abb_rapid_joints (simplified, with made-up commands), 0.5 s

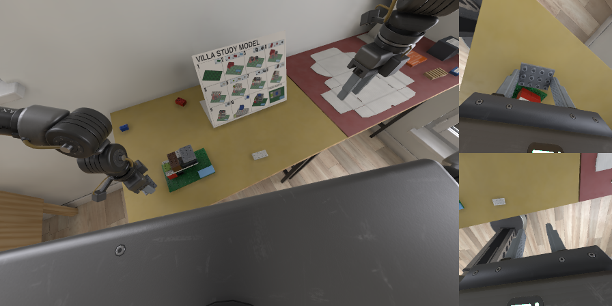R joints 148 59 -130 128 -83 28 -43, 382 -406 315, 0 1 -100, 24 -97 -1, 42. L joints 94 35 -119 140 -69 -18 -45, 335 247 67, 0 -1 -100, 82 57 0, 63. Torso joints 744. Camera 112 -12 620, 45 -10 -89, -21 -98 0
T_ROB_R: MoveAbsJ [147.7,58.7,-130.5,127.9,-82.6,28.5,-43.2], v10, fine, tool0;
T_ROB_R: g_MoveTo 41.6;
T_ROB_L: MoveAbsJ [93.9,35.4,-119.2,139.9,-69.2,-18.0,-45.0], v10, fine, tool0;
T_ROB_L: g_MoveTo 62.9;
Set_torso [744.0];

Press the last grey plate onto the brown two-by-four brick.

T_ROB_R: MoveAbsJ [147.5,58.8,-130.5,128.0,-82.5,28.2,-43.1], v10, fine, tool0;
T_ROB_L: MoveAbsJ [104.0,22.5,-110.8,133.6,-69.8,-0.6,-52.1], v300, fine, tool0;
T_ROB_L: g_MoveTo 47.9;
Set_torso [745.6];
